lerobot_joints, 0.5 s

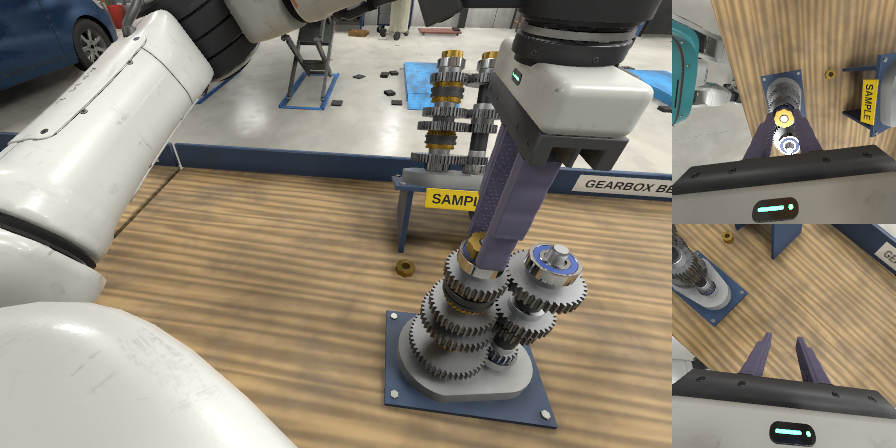R joints 96 42 -86 77 -74 76 -31, 593 -173 145, 19 41 -89, 91 -41 0, 46. L joints 111 27 -81 97 -68 105 -164, 409 91 238, 0 0 -100, 85 52 0, 35. Torso joints 318. Base. Head 40 40. Camera 135 54 456, 58 49 -64, 65 -76 0
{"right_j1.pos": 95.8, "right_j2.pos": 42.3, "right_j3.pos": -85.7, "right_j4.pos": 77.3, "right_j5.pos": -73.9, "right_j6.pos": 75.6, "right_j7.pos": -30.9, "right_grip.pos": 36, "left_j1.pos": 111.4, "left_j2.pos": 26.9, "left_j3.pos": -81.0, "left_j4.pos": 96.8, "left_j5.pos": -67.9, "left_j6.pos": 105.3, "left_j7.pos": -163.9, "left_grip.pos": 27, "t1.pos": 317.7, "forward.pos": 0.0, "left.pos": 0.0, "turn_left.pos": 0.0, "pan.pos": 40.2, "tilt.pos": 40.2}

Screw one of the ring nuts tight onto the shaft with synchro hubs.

{"right_j1.pos": 95.8, "right_j2.pos": 42.2, "right_j3.pos": -85.7, "right_j4.pos": 77.2, "right_j5.pos": -73.9, "right_j6.pos": 75.6, "right_j7.pos": -30.9, "right_grip.pos": 36, "left_j1.pos": 111.2, "left_j2.pos": 26.9, "left_j3.pos": -80.8, "left_j4.pos": 96.7, "left_j5.pos": -68.1, "left_j6.pos": 105.5, "left_j7.pos": -165.2, "left_grip.pos": 39, "t1.pos": 317.7, "forward.pos": 0.0, "left.pos": 0.0, "turn_left.pos": 0.0, "pan.pos": 40.1, "tilt.pos": 40.2}
